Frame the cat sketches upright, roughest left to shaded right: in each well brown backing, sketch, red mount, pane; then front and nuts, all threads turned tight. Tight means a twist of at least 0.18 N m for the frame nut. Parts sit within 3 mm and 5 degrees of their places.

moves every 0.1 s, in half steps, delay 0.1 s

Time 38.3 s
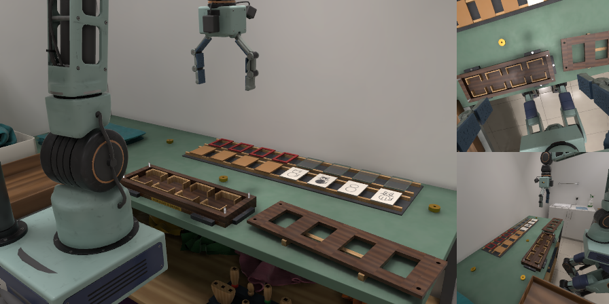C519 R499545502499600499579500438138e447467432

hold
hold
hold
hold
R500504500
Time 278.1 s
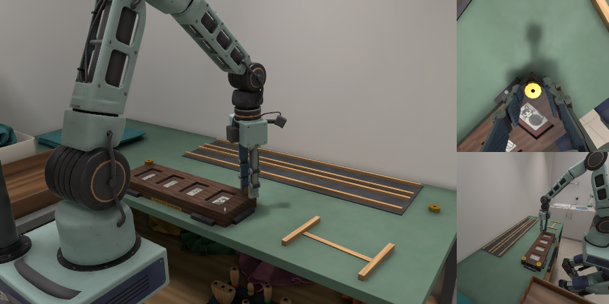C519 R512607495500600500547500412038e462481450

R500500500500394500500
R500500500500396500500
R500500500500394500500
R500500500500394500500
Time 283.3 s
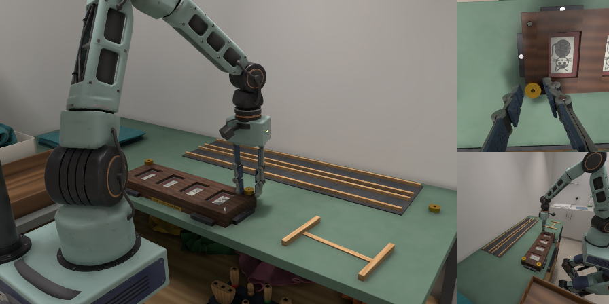C519 R512608495500600500406500534038e453483459

R500500500501394498500
R500500500498396499500
R500500500498396499500
R500500500500394500500
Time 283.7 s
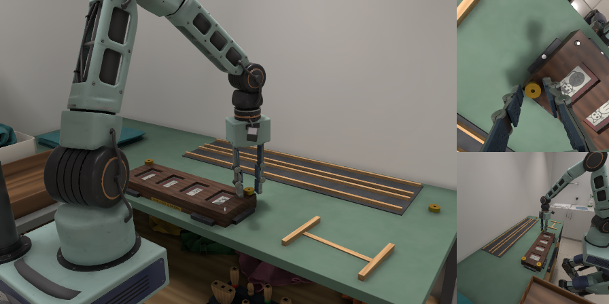C519 R512608495500600500410500457038e456482455

R500500500500394500500
R500500500500394500500
R500500500500394500500
R500500500500396500500
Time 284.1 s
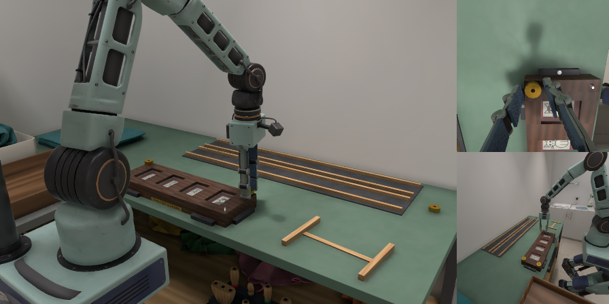C519 R512608495500600500469500405038e459482452

R500500500500394500500
R500498500499394497500
R500498500499394497500
R500500500500396500500
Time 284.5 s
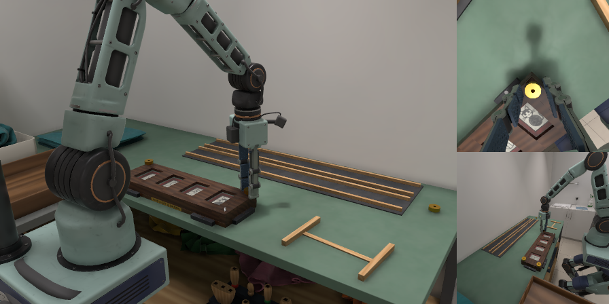C519 R512608495500600500547500412038e462481449

R500502500500396500500
R500500500500394500500
R500500500498394499500
R500500500498394499500
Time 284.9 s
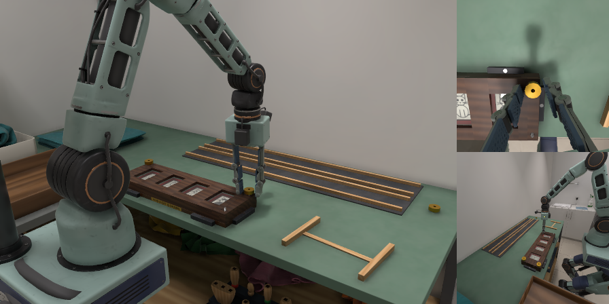C519 R512608495500600500596500473038e464481447

R500500500500396500500
R500500500500396500500
R500500500500394500500
R500500500501394498500
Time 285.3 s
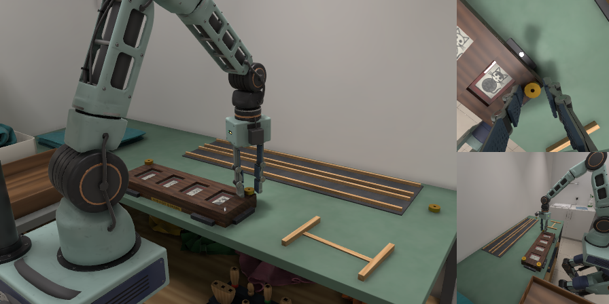C519 R512608495500600500587500550038e467481445

R501500498501394498500
R500500500498394499500
R500500500498400499483
R500500500500420500500
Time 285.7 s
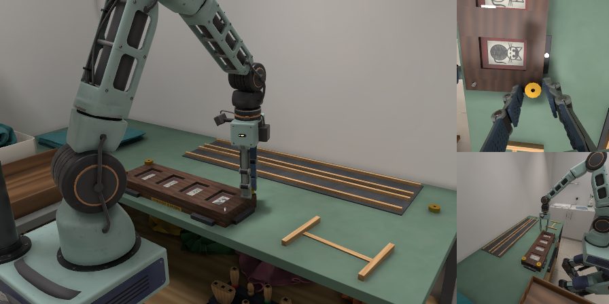C519 R512608495500600500533500594038e469482442

R500500500500442500500
R500500500500470500500
R500500500500490500500
hold
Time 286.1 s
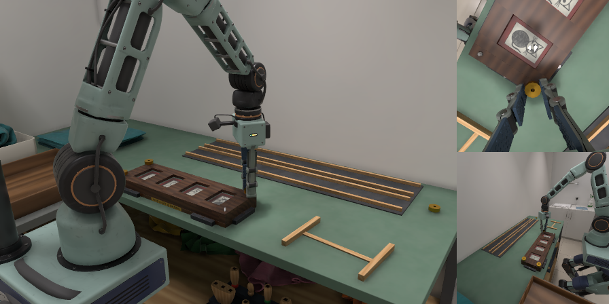C519 R512608495500600500478500598026e471482441

R500500500500500500492
hold
hold
R500500500500546500500
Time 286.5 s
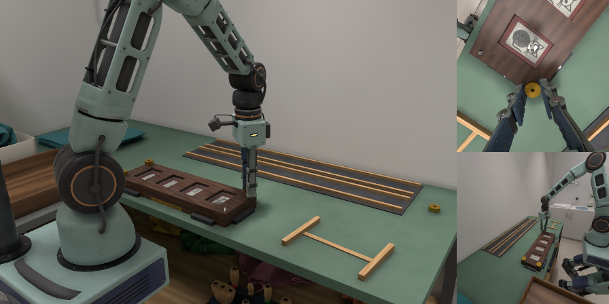C519 R512608495500600500477500597026e471482441

R500500500502594501500
R500500500502610501500
R500500500500608500500
R499500502500610500500
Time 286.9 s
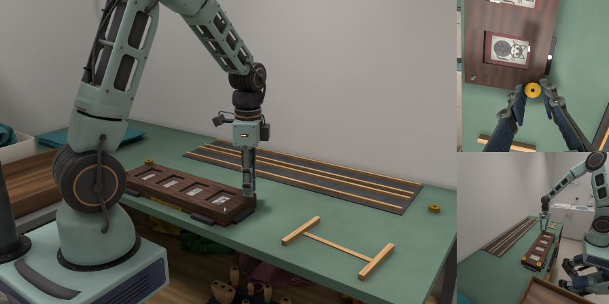C519 R512608495500600500532500595026e469482442

R499500502502610501500
R499500502502610501500
R499500502502610501500
R499500502500610500500
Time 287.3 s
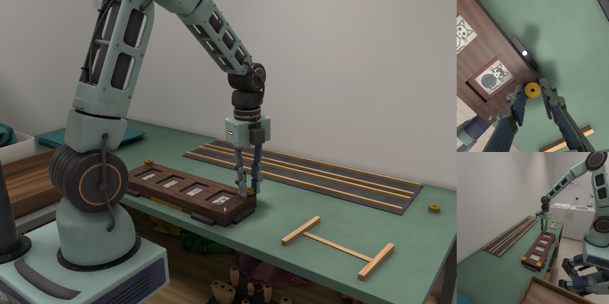C519 R512608495500600500592500540026e466481445

R501500503501608503500
R501500503502610501500
R502500501502610501500
R502500501502610501500
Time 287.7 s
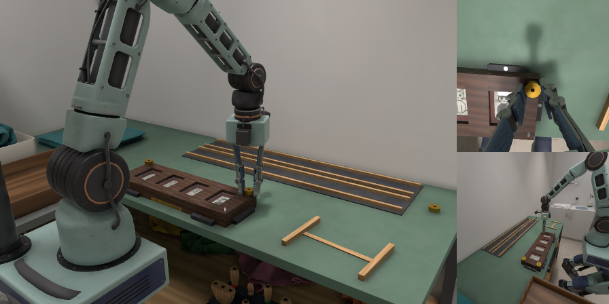C519 R512608495500600500591500459026e464481447

R502500501500610500500
R502500501500610500500
R502500501502610501500
R502500501502610501500
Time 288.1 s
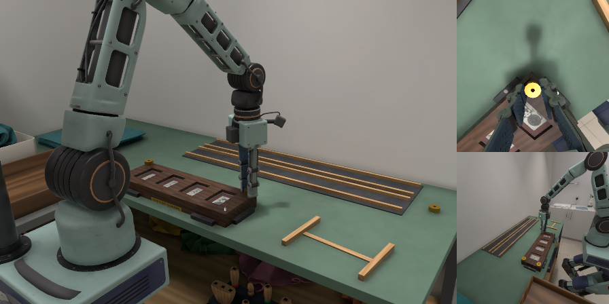C519 R512608495500600500531499405026e461481450

R502500501502608501500
R500500500500610500500
R500500500500610500500
R500500500500608500500e482504518
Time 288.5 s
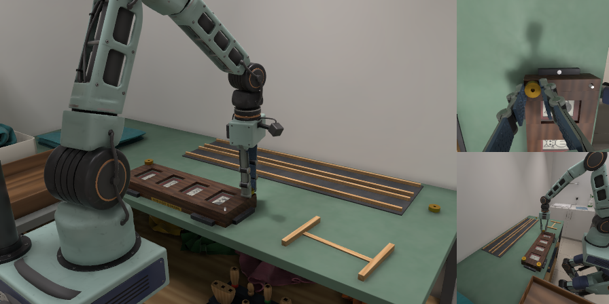C519 R512608495500600500450500413026e459482453

R501500498500608500500
R501500498500608500500
R501502498500610500500
R500502500500610500500
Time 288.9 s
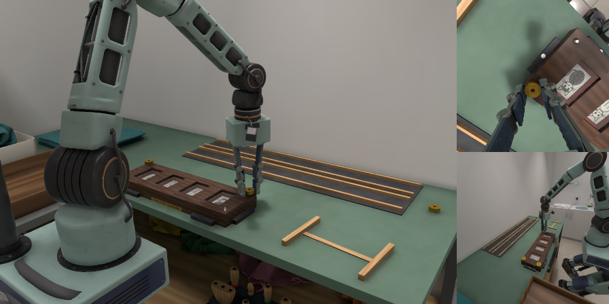C519 R512608495500600500405500468026e455483456

R500502500500604500500
R500502500500586500500
R500502500500558500512
R500502500500510500500
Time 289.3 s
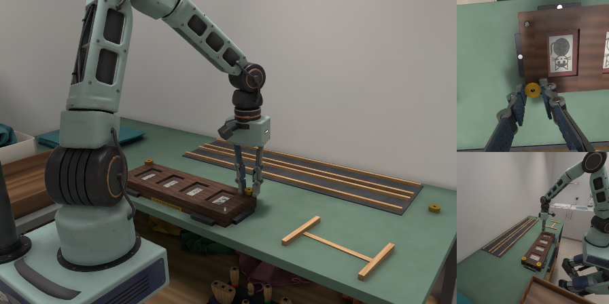C519 R512608495500600500414500551026e452484460

R500500500500464500500
R501500498500428500500
R498500499500404500500
R500500500500396500500
